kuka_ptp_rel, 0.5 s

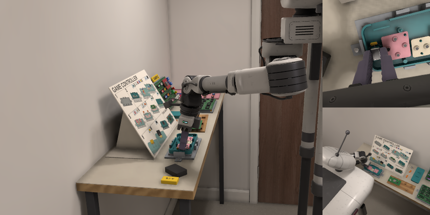R joints -94 96 98 139 101 72 -48, 575 137 44, 21 1 -98, 2 -100 0, 15. Torso joints 672. Base. Camera 328 1249 483, 27 -93 -25, -96 -26 -6

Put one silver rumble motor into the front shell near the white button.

GRIP(30.0)
